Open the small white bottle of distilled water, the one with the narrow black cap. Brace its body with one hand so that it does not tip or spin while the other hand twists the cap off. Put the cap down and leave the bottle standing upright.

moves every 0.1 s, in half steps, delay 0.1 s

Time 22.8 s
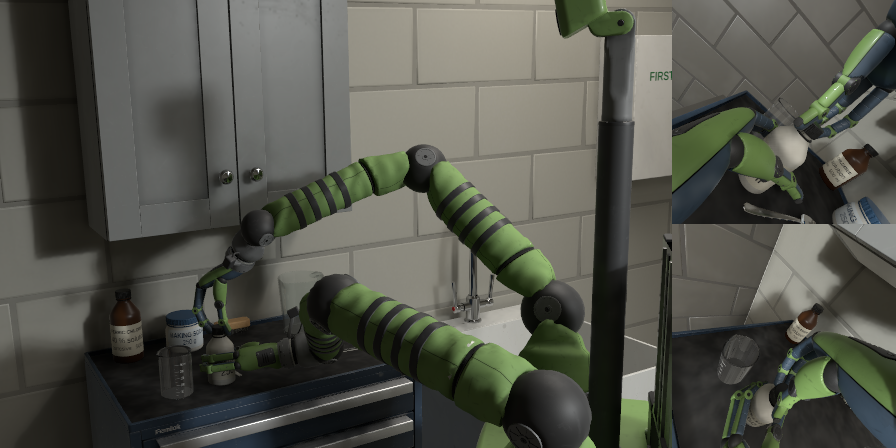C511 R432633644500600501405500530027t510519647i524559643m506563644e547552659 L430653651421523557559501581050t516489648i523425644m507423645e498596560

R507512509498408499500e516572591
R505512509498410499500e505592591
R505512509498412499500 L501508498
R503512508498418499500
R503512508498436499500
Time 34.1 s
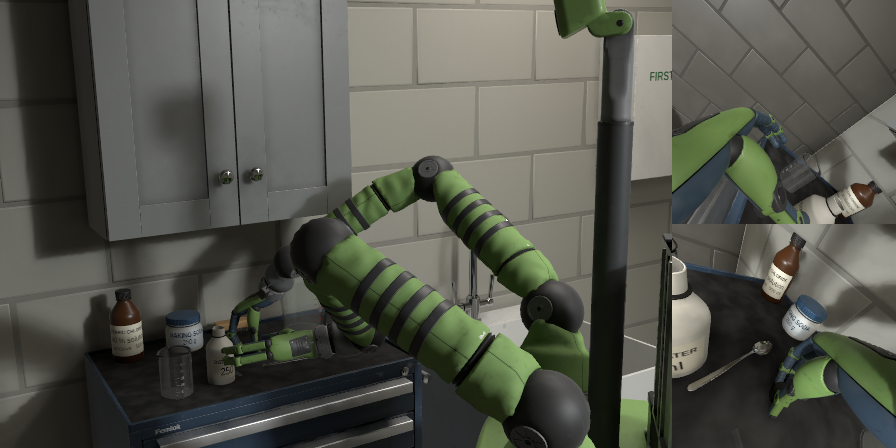C511 R445661679500600500410500544028t515519647i523562644m506563643e553558671 L451635618422524558560500580097t515515643i523403643m506403644e494566535

hold
Rt501523499i498485494m500491496
Rt501511500i499493498m500496498
Rt501500500i499500500m500499500
Rt500499500i500501500m500501500
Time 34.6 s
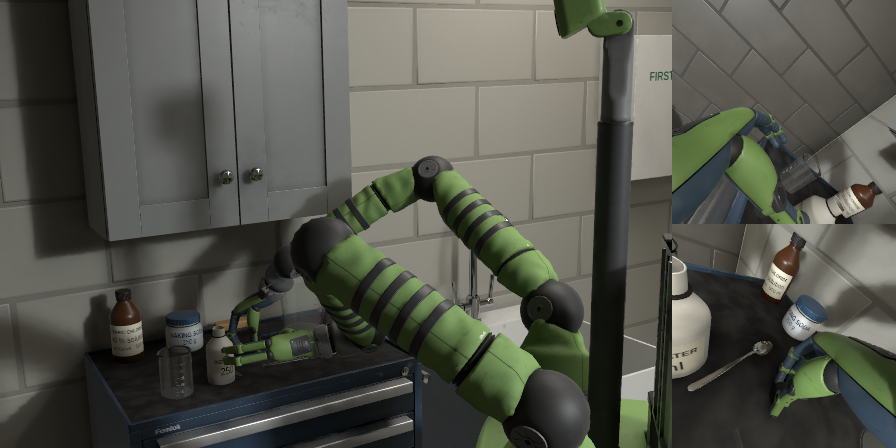C511 R445661679500600500410500544029t515519647i523563644m506564643e553559671 L451635618422524558559500580097t515515643i523403643m506403644e494566535

Rt500498501i500501500m500501500
Rt500498500i500501499m500502499
Rt500497500i500502500m500503500
Rt500489499i500510500m500510500
Rt500482498i500515500m500512501
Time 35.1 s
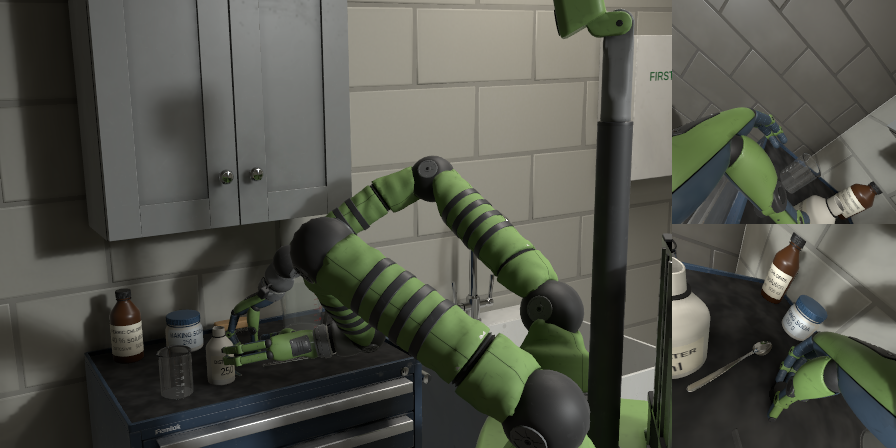C511 R445661680500600500410500544035t515517647i523566644m506567643e553558671 L451635618422524558559500580097t515515643i523403643m506403644e494566535

Rt500481497i500511500m500509500
Rt500486497i500504500
Rt500492497
Rt500497499
Rt500503500
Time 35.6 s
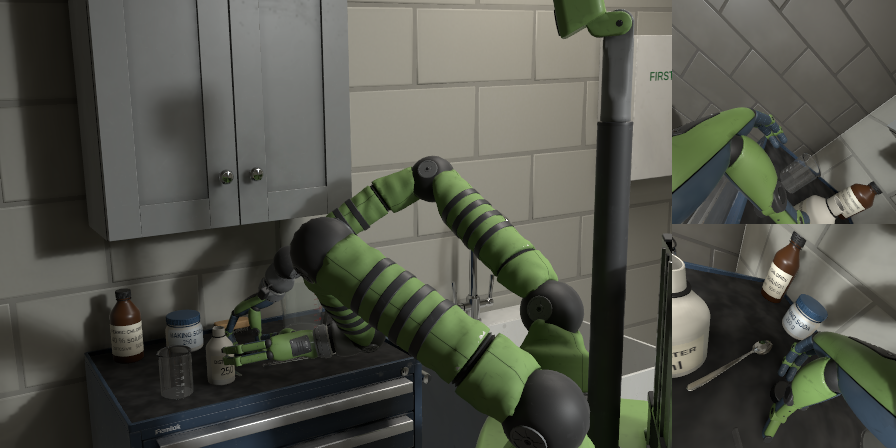C511 R445661680500600500410500544067t515496644i523579644m506578644e553559671 L451635618422524558559500580097t515515643i523403643m506403644e494566535

Rt500504501
Rt500505501
Rt500505501i500497499m500498500
Rt500517503i499489498m500494499
Rt501527503i499483496m500491498
Rt500499500i500504501m500503501
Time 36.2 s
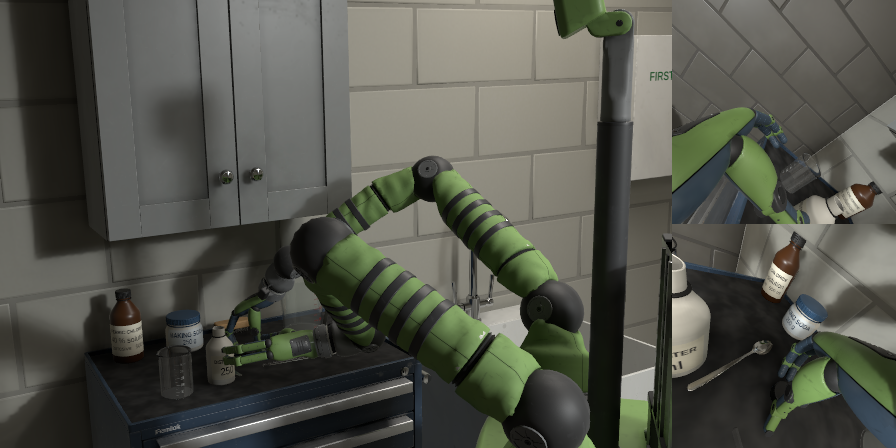C511 R445661679500600500410500544043t515513647i522568642m506573643e553558671 L451635618422524558559500580097t515515643i523403643m506403644e494566535

Rt500489498m500506501
R501490498t500483497i501512502
R503470499t500489497
R503446497
R506428496t500501500
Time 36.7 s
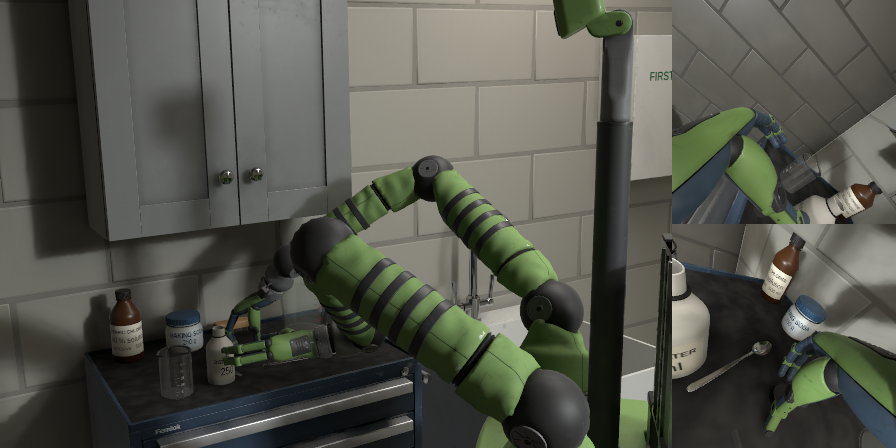C511 R445658680500600500410500544063t515501645i523578644m506578644e554557670 L451635618422524558559500580097t515515643i523403643m506403644e494566535

R519420491t500502500
R536416487
R560418480
R581420473
R595426470e589434474
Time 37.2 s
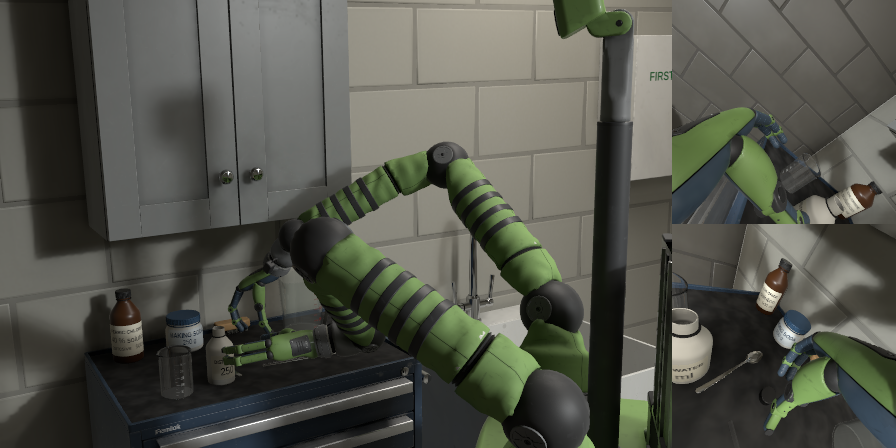C511 R451642678500600500410500544060t515503645i523578644m506579644e565546667 L451635618422524558559500580097t515515643i523403643m506403644e494566535

R599432470e592436471
R588440472e582446469
R573452476e564458471
R549468481
R526482489
